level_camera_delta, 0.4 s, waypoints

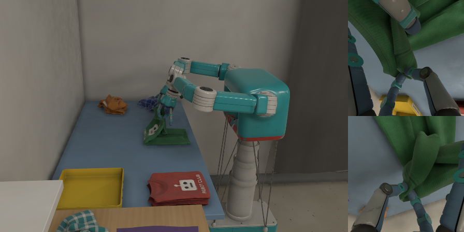R -43 625 1646, -33 94 -3, -85 -31 -42, 1, tips 0 -5 122, 97 0 107, 0 9 123, -98 0 106. L -34 628 1490, -33 94 -3, 86 31 41, 1, tips 0 5 122, 99 0 106, 0 -9 123, -98 0 106. Base. Camera 786, 2 38 92, 100 -4 0

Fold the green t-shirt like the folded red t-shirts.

R512509501499500508499t500503498i500500500m500491495r500500500 L512508501498500509499t500497498i501500498m500507496r501500500 B500500500
